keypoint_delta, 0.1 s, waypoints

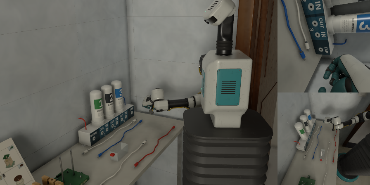R 61 708 1713, 34 72 61, -88 0 48, 8, tips 17 30 106, 18 63 107, 6 43 74, -10 40 66, -21 39 60. Base. Camera 1646, -1 33 95, 100 4 0

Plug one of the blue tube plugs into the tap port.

R441520529494500504502500500t500500500i500500500m500500500r500500499l500500500 B500500500
